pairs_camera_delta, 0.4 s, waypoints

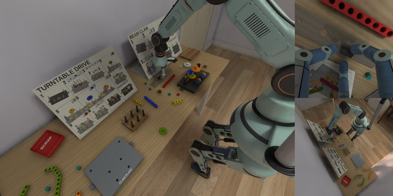R 84 -156 917, 6 65 76, -65 60 -46, 30, tips 0 -23 146, 20 11 146, -20 11 146. Base. Camera 1355, -6 -65 -76

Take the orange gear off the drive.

position x=+9 y=-48 z=-56 rotation rx=+0.5 ry=+4.1 rz=+4.9 thumb thumb_x=+0 thumb_y=+0 thumb_z=+0 index index_x=+0 index_y=+0 index_z=+0 middle middle_x=+0 middle_y=+0 middle_z=+0 | base forward=+0 left=+0 turn_left=+0.0
